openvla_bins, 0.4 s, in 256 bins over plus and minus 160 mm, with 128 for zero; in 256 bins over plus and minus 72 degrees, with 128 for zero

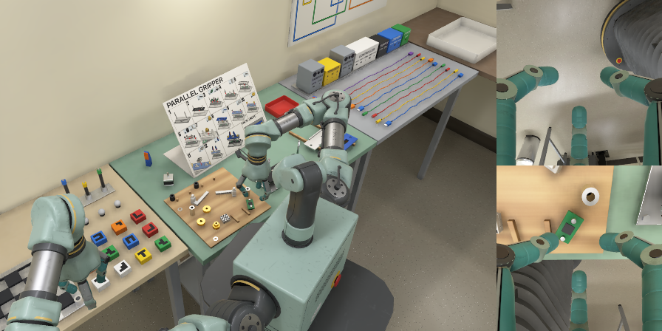R 25 90 1464, -2 73 68, 98 -13 16, 48, tips 0 -32 147, 28 16 147, -28 16 146. L -346 267 927, -3 74 67, 55 -55 63, 50, tips 0 33 147, 29 -16 147, -29 -17 146. Base. Camera 1130, 3 -74 -67

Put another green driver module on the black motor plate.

127 131 130 127 129 129 86 128 128 128 128 128 128 128 128 128 128 128 128 128 128 128 91 128 128 128 128 128 128 128 128 128 128 128 128
